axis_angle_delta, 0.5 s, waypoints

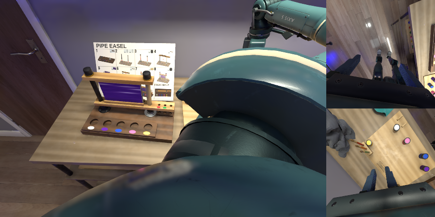R 68 -714 258, -20 -2 -98, -12 99 0, 26. L 376 180 337, 0 0 -100, 0 -100 0, 110. Base. Head -56 48. Camera 73 -65 593, 37 -55 -74, -83 -56 0

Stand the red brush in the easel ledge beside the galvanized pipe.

right position: -11.5 -10.6 -4.4; rotation: -0.05 0.13 0.99 25.7
left position: 0.0 0.0 0.0
base: 0.0 0.0 0.0
